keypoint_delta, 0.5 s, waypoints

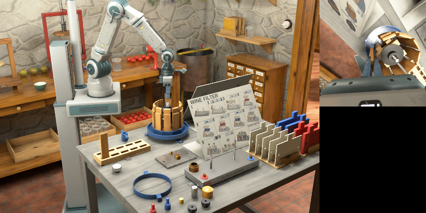R 30 691 1899, 0 100 -1, -5 -1 -100, 7. Base. Camera 882, -1 37 93, 100 2 0

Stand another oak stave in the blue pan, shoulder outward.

R499528498499500496500501510 B500500500
